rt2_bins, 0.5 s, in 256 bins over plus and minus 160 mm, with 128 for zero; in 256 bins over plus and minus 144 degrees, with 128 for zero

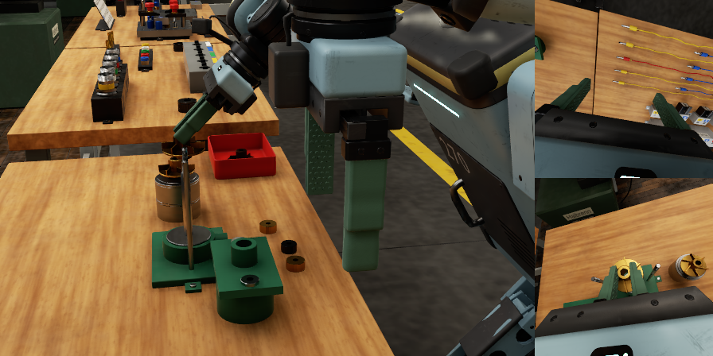R 521 -100 214, 70 2 -71, 2 -100 0, 21. L 419 458 327, 0 0 -100, 0 100 0, 110. Base. Camera 520 867 516, -12 -92 -37, -99 13 -1

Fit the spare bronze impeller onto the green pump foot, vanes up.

0 129 128 105 128 128 128 224 128 128 128 128 128 128 0 128 128 128
